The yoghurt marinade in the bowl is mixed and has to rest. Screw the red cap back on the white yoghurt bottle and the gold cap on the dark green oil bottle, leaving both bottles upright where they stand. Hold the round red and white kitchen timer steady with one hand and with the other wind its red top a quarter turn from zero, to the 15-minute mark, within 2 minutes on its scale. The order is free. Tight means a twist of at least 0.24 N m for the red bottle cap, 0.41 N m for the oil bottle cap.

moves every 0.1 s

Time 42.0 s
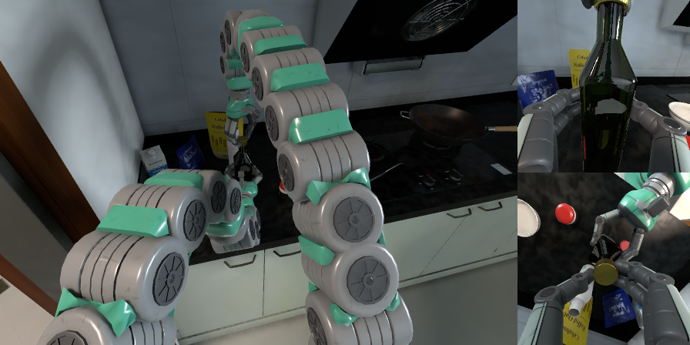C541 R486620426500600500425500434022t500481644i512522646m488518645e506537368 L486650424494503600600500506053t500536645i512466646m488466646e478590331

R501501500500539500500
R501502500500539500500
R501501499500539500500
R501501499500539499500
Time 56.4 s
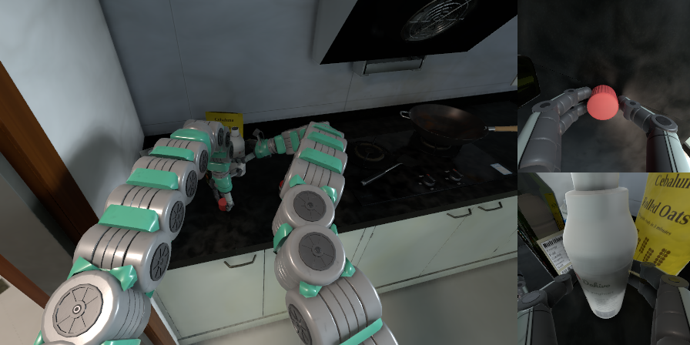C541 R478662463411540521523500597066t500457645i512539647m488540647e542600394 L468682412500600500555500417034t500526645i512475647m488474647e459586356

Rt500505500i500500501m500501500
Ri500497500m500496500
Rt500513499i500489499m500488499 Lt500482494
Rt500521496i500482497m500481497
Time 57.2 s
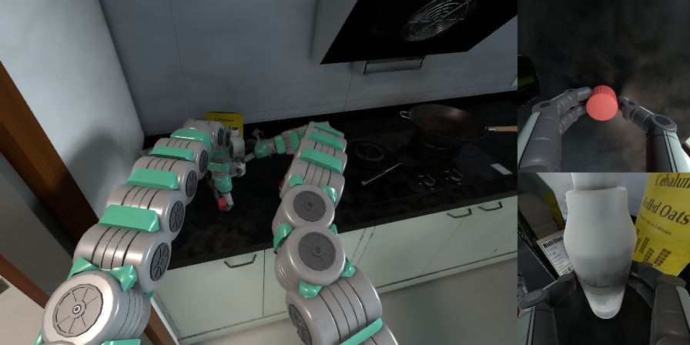C541 R478662463411540521523500597059t500461645i512536646m488537646e542600394 L468682412500600500555500417032t500524645i512476646m488474646e459586356

hold
R500495500 L501490500
R500491499500499500500 L502479499501498500500
R502492491500497500500 L503467498501493500500
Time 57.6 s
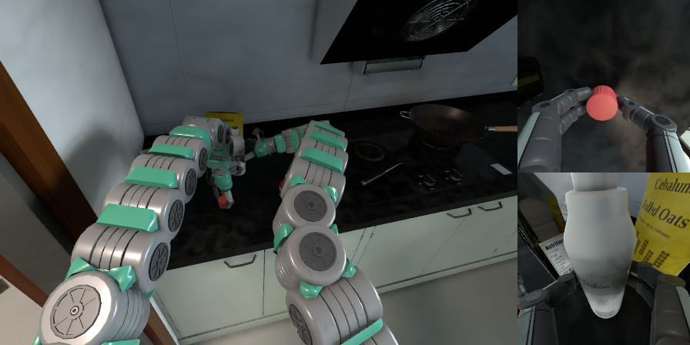C541 R478660462411540521523500597058t500461645i512536647m488537646e543599394 L468678412500600500556500417032t500524645i512476646m488474646e460583355

R504496480500494500500 L505459496500488500500
R506496467500490500500 L507455494499484500500
R508496457500487500500 L508454493499480500500t500480493i500516495m500518495
R509496450500485500500 L509453494500478500500t500478492i500517495
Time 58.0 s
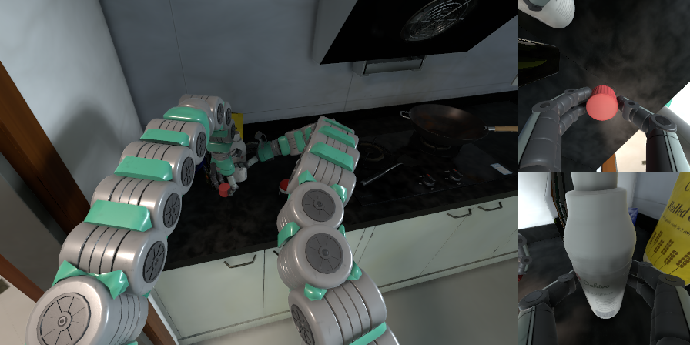C541 R481659449409541509510500600058t500461645i512536647m488537646e548595391 L471659410500600501574500433032t500524645i512476646m488474646e461570350

R510497447500484500500 L510455492499477500500
R510498446499483500500 L510458492499475500500
R510498446499482500500 L511459492499474500500
R510500446499483500500 L513461490500473500500
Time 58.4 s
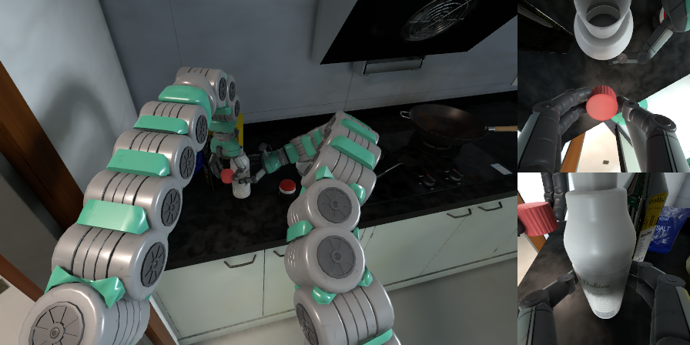C541 R485659425410541488486500599058t500461645i512536647m488537646e556589387 L476639406500600500593500464032t500524645i512476646m488474646e464559345

R509501448499484500500 L515464489500472500500
R508500456500485500500 L516468487499471500500
R507500465500488500500 L517473486499469500500
R505502473499491500500 L519479486499469500500
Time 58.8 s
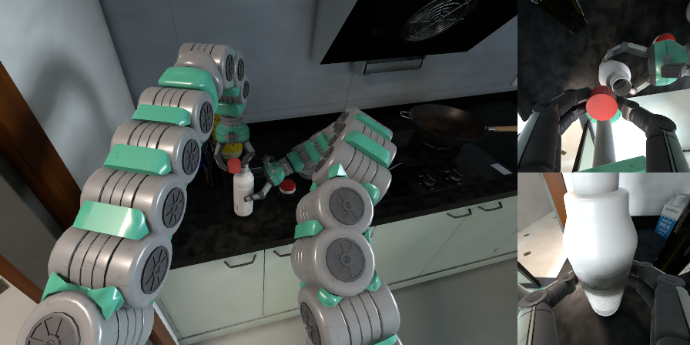C541 R488659405414541470467499594058t500461645i512536646m488537647e559586384 L483625401500600501600500509032t500524645i512476646m488474646e469550339

R503503482499494500500 L519484485499471500500
R502505492 L517490487500475500500
R501507497 L515494489500479500500
R501505499500499500500 L511498491499485500500t500485495i500512496m500515496
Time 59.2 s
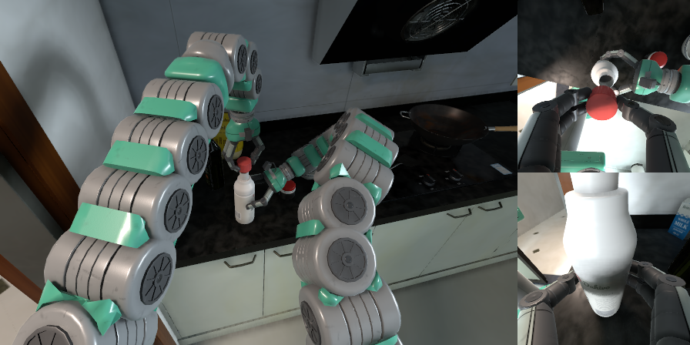C541 R489662400416541465462500593058t500461645i512536646m488537647e560587384 L490620395500600501589500546032t500524645i512476646m488474646e473546334

L507500494499491500500t500486495m500514496
L503500497500495500500
hold
hold
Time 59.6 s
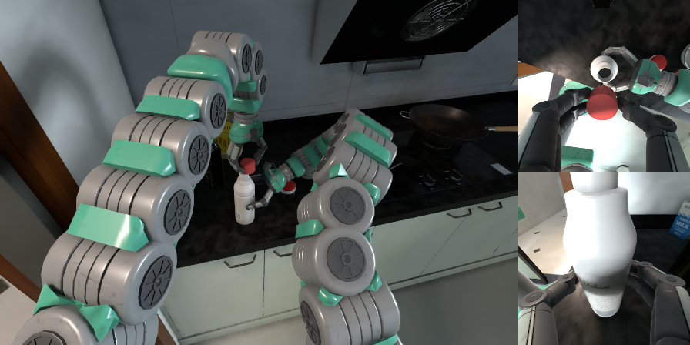C541 R489662400416541465461500592058t500461645i512536646m488537647e559587384 L492620393500600500584500554032t500525645i512476646m488474646e475545333

hold
hold
hold
hold
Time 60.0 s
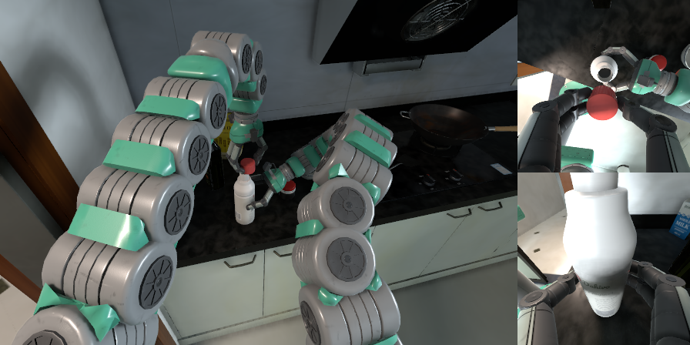C541 R489662400416541465461500592058t500461645i512536646m488537647e559587384 L492620393500600500584500554032t500525645i512476646m488474646e475545333

L497502506
L494505512
L492509514
L493511514
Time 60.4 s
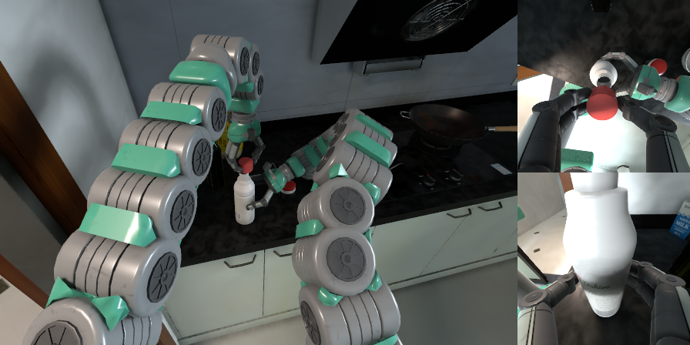C541 R489662400416541465461500592058t500461645i512536646m488537647e559587384 L490622397500600500584500554032t500525645i512476646m488474646e474549337

L495512511
L498511505
L500506501
hold
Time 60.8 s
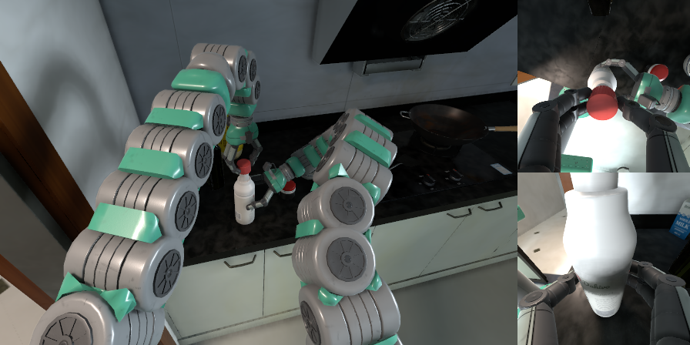C541 R489662400416541465461500592058t500461645i512536646m488537647e559587384 L489626400500600500584500554032t500525645i512476646m488474646e473552339

hold
L500500500
L500502500
L499504500500500501500
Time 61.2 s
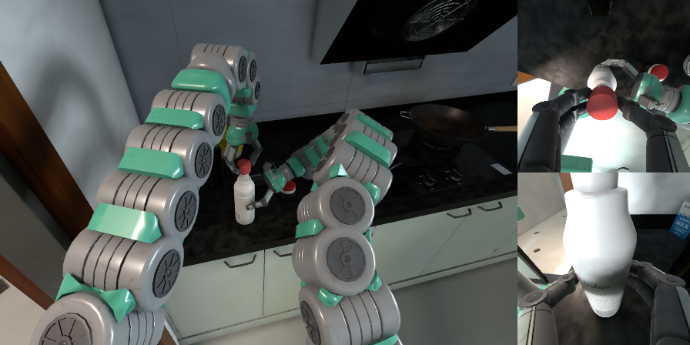C541 R489662400416541465461500592058t500461645i512536646m488537647e559587384 L489627400500600500584500554032t500525645i512476646m488474646e473552339

L499505500
L500505500
L500505500
L500505500
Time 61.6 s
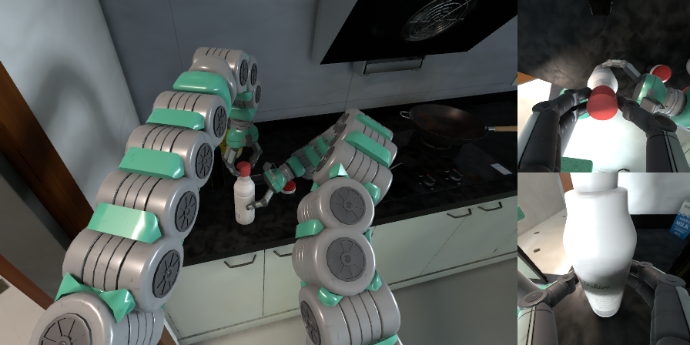C541 R489662400416541465461500592058t500461645i512536646m488537647e559587384 L488629400499600500584501554032t500525645i512476646m488474646e473553340

L500505500
L500505500
L500506500
L500506500
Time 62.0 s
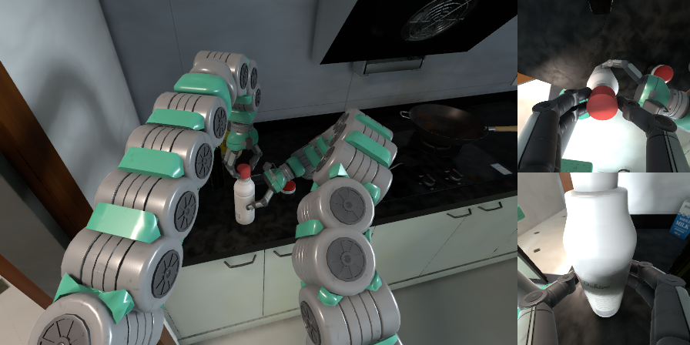C541 R489662400416541465461500592058t500461645i512536646m488537647e559587384 L488631400499600500584500554032t500525645i512476646m488474646e473553340

L500506500
L500505500
L500503500
Li500510498
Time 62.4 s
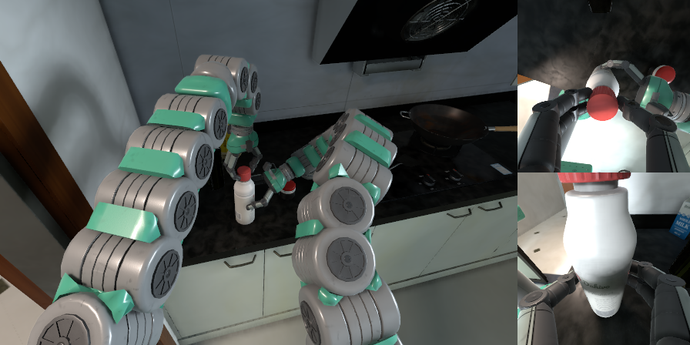C541 R489662400416541465461500592058t500461645i512536646m488537647e559587384 L488633400499600500584501554032t500525645i512477646m488474646e473554340

hold
hold
L501501500500505499500
L501501500500514499500
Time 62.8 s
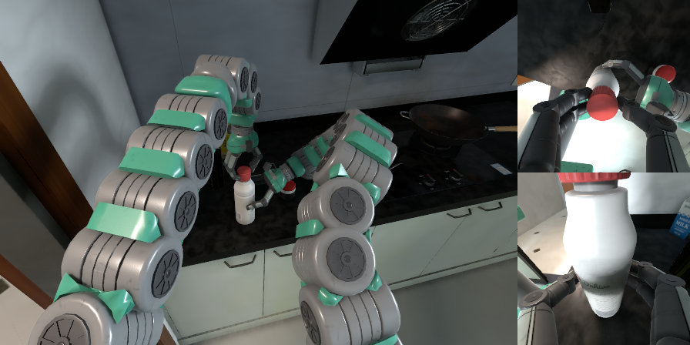C541 R489662400416541465461500592058t500461645i512536646m488537647e560587384 L489633400500600500586500551032t500525645i512476646m488474646e473554340

L501501500500524500500t500484495i500511497m500515496
L501502499500533500500t500482494i500513496m500516495
L500502499500537500500t500480492i500515495m500518494
L500501500499539500500t500478492m500519494
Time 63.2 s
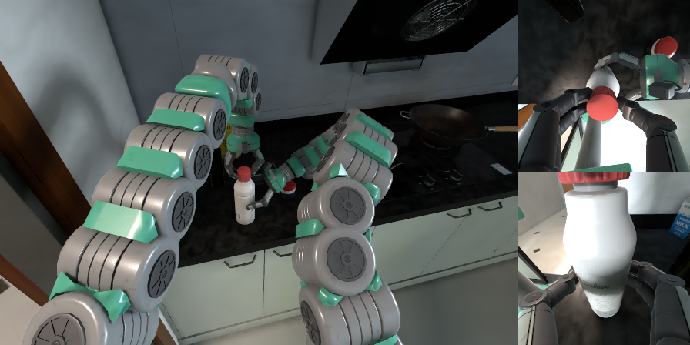C541 R489662400416541465461500592058t500461645i512536646m488537647e560587384 L489633400499600500600501508031t500524645i512477646m488475646e473554340

L501501500499539499500
L501501499500539499500t500481493i500513496m500517495
L500502499500539500500t500480493i500514496m500518495
L500501499500539500500t500479492i500515495m500519494
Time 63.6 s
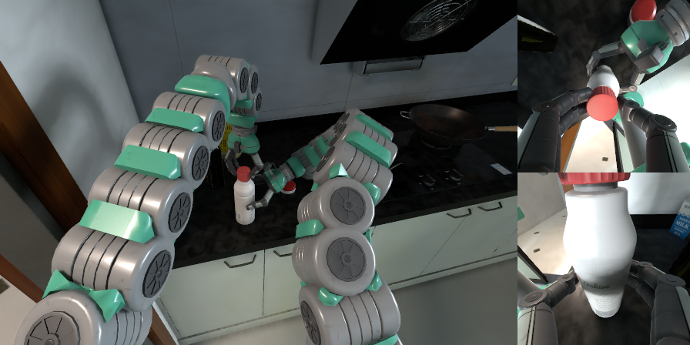C541 R489662400416541465461500592058t500461645i512536646m488537647e560587384 L489633400499600500587501451031t500524645i512477646m488475646e473554340

L501501499500539499500t500481493i500513496m500517495
L500502499499539499500t500479492i500515495m500519494
L500501499499539500500t500481493i500513496m500517494
L500501499500539500500t500479492i500515495m500519494
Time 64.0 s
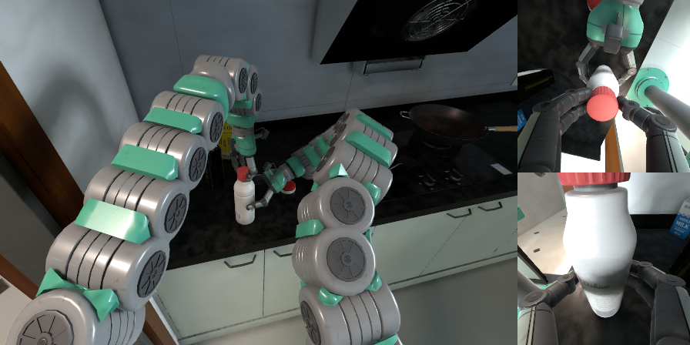C541 R489662400416541465461500592058t500461645i512536646m488537647e560587384 L489633399499600500545500411031t500524645i512477646m488475646e472554340

L500501499500539500500
L499501499499539500500
L500501499499540500500i500515496
L499502500500539500500
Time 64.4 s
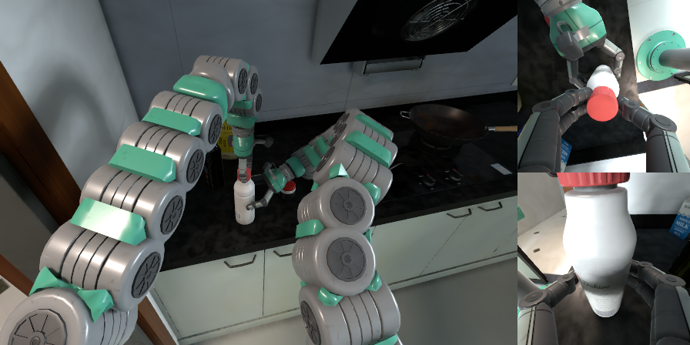C541 R489662400416541465461500592058t500461645i512536646m488537647e560587384 L489633399499600500487500401031t500524645i512477646m488475646e471554340

L499501500500539499500t500481494i500513497m500517495
L499501499499539499500t500480493i500514496m500518495
L499502500500539500500t500479492i500515495m500519494
L499502500500539500500
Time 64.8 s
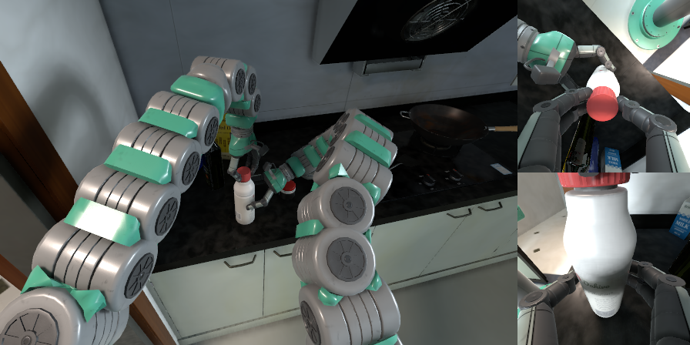C541 R489662400416541465461500592058t500461645i512536646m488537647e560587384 L489634399500600500434500425031t500524645i512477646m488475646e470555340

L499501500500539500500
L499501501500539500500
L500502501500539500500
L499501501500539500500
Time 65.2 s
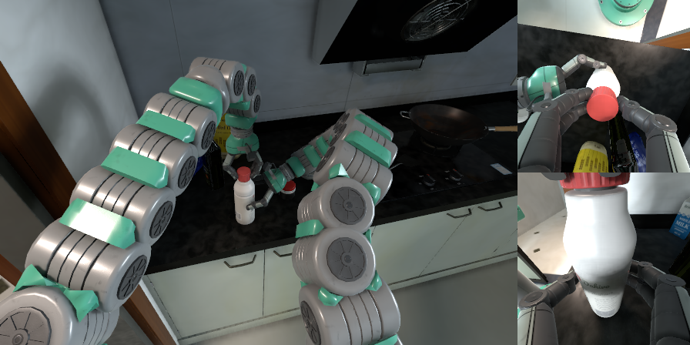C541 R489662400416541465461500592058t500461645i512536646m488537647e560587384 L488634399499600500403499475031t500524645i512477646m488475646e468556340

R500500501 L500501501500540500500
L500501501500536500500
L500501501500528500500
L500501500499518499500
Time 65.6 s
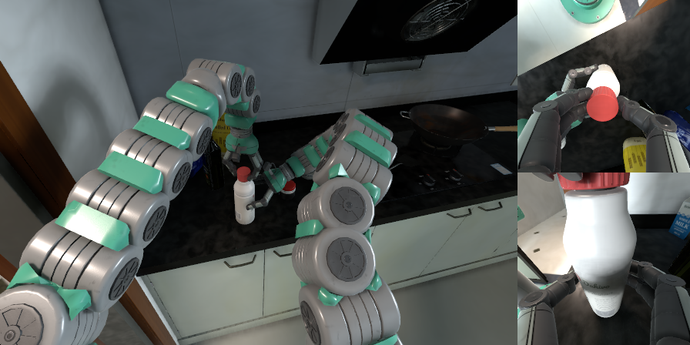C541 R489662400416541465461500592058t500461645i512536646m488537647e559587384 L488634399499600500404499526031t500524645i512477646m488475646e466559340

L500500500499508499500
L500500501500502500500
hold
hold
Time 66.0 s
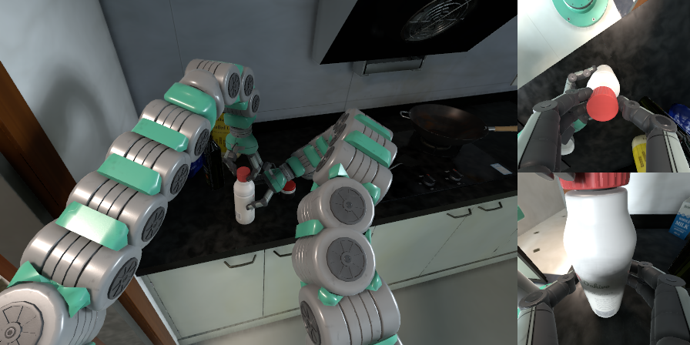C541 R489662400416541465461500592058t500461645i512536646m488537647e559587384 L488634399500600499406500534031t500524645i512477646m488475646e465560341

L501500500501502500500
L501500500501507500500
L501500501500513500500
L500499501500519500500
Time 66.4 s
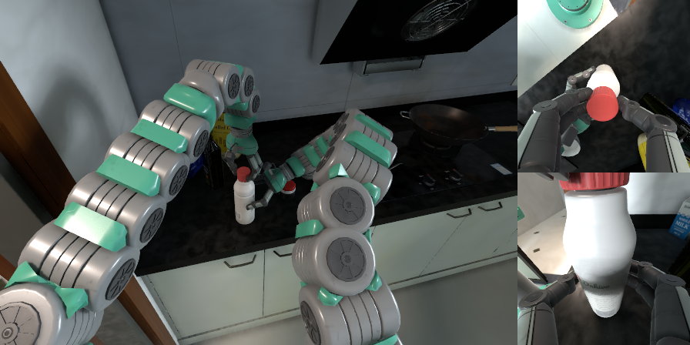C541 R489662400416541465461500592058t500461645i512536646m488537647e559587384 L488634399499600500410500544031t500524645i512477646m488475646e465561341

L500500501500523500500
L500500501500524500500t500481494i500512497m500517495
L501500501500525500500t500479492i500513496m500518494
L500500500500525500500t500478492i500514496
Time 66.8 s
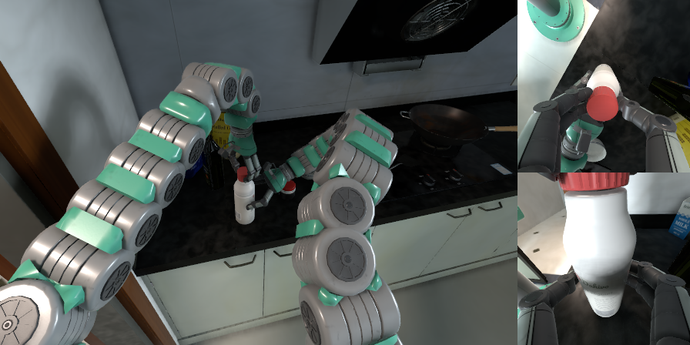C541 R489662400416541465462500592058t500461645i512536646m488537646e560587384 L488634400499600500431499573031t500525645i512477646m488475646e461566343

L501500501500522499500
L499501501499516499500
L500500500500510500500
L500500500500505500500
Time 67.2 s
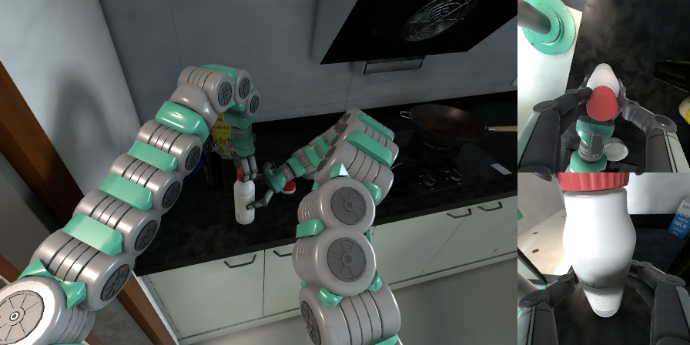C541 R489662400415541466462500593058t500461645i512536646m488536646e560587384 L488634400500600500451500587031t500525645i512477646m488475646e459571345

hold
hold
hold
L501500500500500500500t500489497i500508498m500510498e503494498
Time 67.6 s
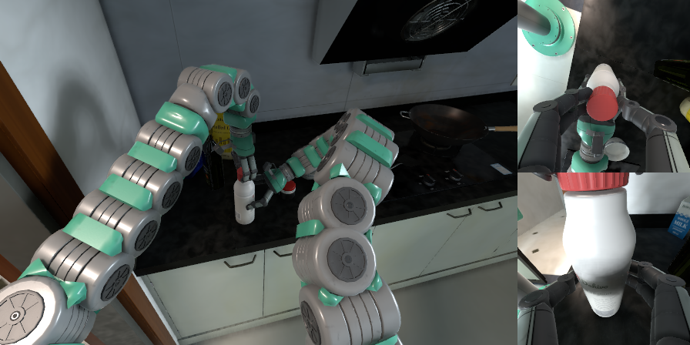C541 R489662400415541466463500593058t500461645i512535646m488536646e560587384 L488634400500600500451500587031t500524645i512477646m488475646e459572345

Lt500499500i500501500m500501500e505489497
L500500500500500500500t500501500i500499500m500499500
Lt500501500i500498500m500498500
L500501500t500502500i500498500m500498500
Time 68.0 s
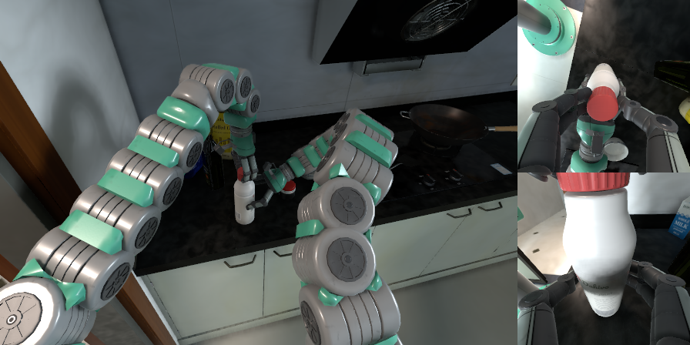C541 R489662400416541465462500592058t500461645i512535646m488536646e560587384 L488634400500600500450500587035t500527646i512475646m488473646e460568344

L500500500t500502500i500497500m500497500
L499494500500502500500t500509500i500491500m500491500e504490497
L499486499t500511500i500491500e508478494
L499478495t500508500i500492500m500494500e511469489
